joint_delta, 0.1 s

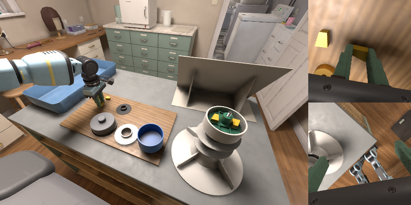R joints 154 61 -95 106 -66 109 -97, 439 -332 308, 0 0 -100, -57 -82 0, 110. L joints 131 62 -116 80 98 -75 -63, 546 479 35, -1 0 -100, -98 -19 1, 23. Torso joints 367. Base. Head 23 42. Camera 206 32 475, 69 28 -67, 38 -92 0

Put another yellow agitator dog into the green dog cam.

R500500500500500500500500 L529502515547496465581494 B500500500
